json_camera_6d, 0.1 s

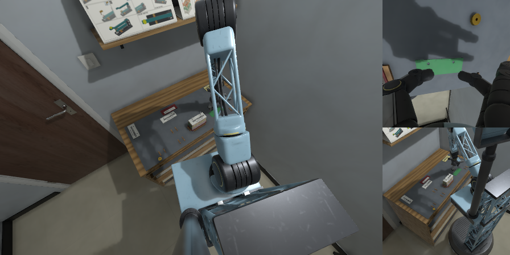R 221 -188 1101, 21 36 91, 79 -61 6, 52, tips 0 -39 161, 30 122 160, 0 36 163, -30 123 159. Base. Camera 1736, 0 -50 -87
{"arm": {"position": [0.221, -0.188, 1.101], "rotation": [-0.577, -0.704, 0.414, 0.790, -0.610, 0.064], "gripper": 0.052, "thumb": [0.000, -0.039, 0.161], "index": [0.030, 0.122, 0.160], "middle": [0.000, 0.036, 0.163], "ring": [-0.030, 0.123, 0.159]}, "base": [0.000, 0.000, 0.000]}

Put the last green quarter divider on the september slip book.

{"arm": {"position": [0.224, -0.187, 1.099], "rotation": [-0.778, -0.542, 0.319, 0.615, -0.760, 0.210], "gripper": 0.052, "thumb": [0.000, -0.039, 0.161], "index": [0.030, 0.126, 0.156], "middle": [0.000, 0.037, 0.163], "ring": [-0.030, 0.125, 0.156]}, "base": [0.000, 0.000, 0.000]}
